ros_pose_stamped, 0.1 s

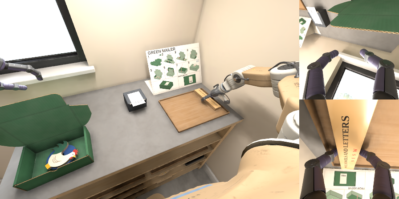R 410 -692 23, 46 -5 -88, 12 99 0, 47, tips 0 -32 146, 0 32 147. L 608 122 336, 38 -43 -82, 18 90 -39, 49, tips 0 33 146, 0 -33 147. Base. Head -32 43. Camera 89 -46 590, 62 -38 -69, -52 -85 0
right_pose: {position: {x: 0.4100, y: -0.6923, z: 0.0232}, orientation: {x: 0.058, y: 0.969, z: -0.013, w: 0.240}}
right_gripper: {position: 0.0475}
right_thumb: {thumb_x: 0.0000, thumb_y: -0.0324, thumb_z: 0.1464}
right_index: {index_x: 0.0000, index_y: 0.0316, index_z: 0.1470}
left_pose: {position: {x: 0.6083, y: 0.1218, z: 0.3365}, orientation: {x: 0.047, y: 0.953, z: -0.213, w: 0.211}}
left_gripper: {position: 0.0494}
left_thumb: {thumb_x: 0.0000, thumb_y: 0.0334, thumb_z: 0.1462}
left_index: {index_x: 0.0000, index_y: -0.0325, index_z: 0.1467}
base: {forward: 0.0000, left: 0.0000, turn_left: 0.000}
head: {pan: -0.550, tilt: 0.752}

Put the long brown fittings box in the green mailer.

right_pose: {position: {x: 0.4101, y: -0.6921, z: 0.0232}, orientation: {x: 0.058, y: 0.969, z: -0.013, w: 0.240}}
right_gripper: {position: 0.0445}
right_thumb: {thumb_x: 0.0000, thumb_y: -0.0350, thumb_z: 0.1465}
right_index: {index_x: 0.0000, index_y: 0.0255, index_z: 0.1470}
left_pose: {position: {x: 0.6082, y: 0.1221, z: 0.3365}, orientation: {x: 0.047, y: 0.953, z: -0.213, w: 0.211}}
left_gripper: {position: 0.0491}
left_thumb: {thumb_x: 0.0000, thumb_y: 0.0333, thumb_z: 0.1463}
left_index: {index_x: 0.0000, index_y: -0.0329, index_z: 0.1467}
base: {forward: -0.0001, left: -0.0002, turn_left: 0.000}
